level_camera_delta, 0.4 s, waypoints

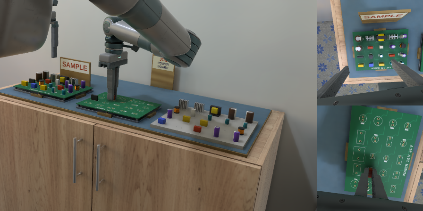R -145 399 1305, 0 100 0, -42 0 -91, 10. L -455 278 1425, 0 100 0, 94 0 -34, 128. Base. Camera 446, 2 31 95, 100 -8 0

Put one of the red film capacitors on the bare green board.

R500503500500498500514 L501500500500500500500 B500500500
